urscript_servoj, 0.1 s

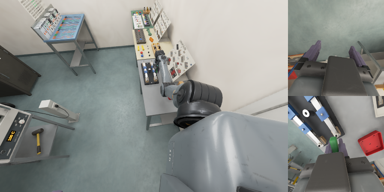R joints 10 32 73 62 -11 -93 27, 202 -804 1006, 0 -4 -100, -100 1 0, 20. L joints 29 -2 14 76 -32 -106 20, 579 275 1051, 0 0 -100, 0 -100 0, 94. Torso joints 638. Base. Head -77 60. Camera 175 -65 1754, 11 -49 -87, -98 -22 0
servoj([0.1683, 0.5577, 1.2663, 1.0771, -0.1968, -1.6220, 0.4634]) # right
rq_move(202) # right
servoj([0.5130, -0.0384, 0.2425, 1.3208, -0.5629, -1.8565, 0.3501]) # left
rq_move(0) # left
set_torso([0.638])
set_base([0.000, 0.000, 0.0000])
set_head([-1.3501, 1.0504])

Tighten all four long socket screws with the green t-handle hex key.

servoj([0.1635, 0.5502, 1.2596, 1.0976, -0.1952, -1.6277, 0.4685]) # right
rq_move(226) # right
set_head([-1.3486, 1.0506])
